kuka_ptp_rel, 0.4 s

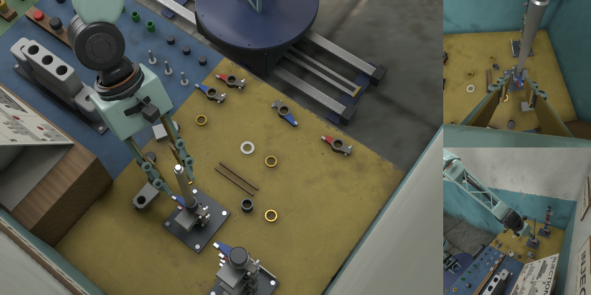R joints -21 56 83 51 32 -97, 923 488 167, 14 49 -86, 97 -26 1, 41. Torso joints 230. Camera 1136 862 1223, -28 -29 -91, -62 78 -6

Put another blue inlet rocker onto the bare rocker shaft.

PTP_REL {A1 2.05, A2 -3.45, A3 10.68, A4 6.80, A5 0.20, A6 -16.88}
GRIP(37.7)
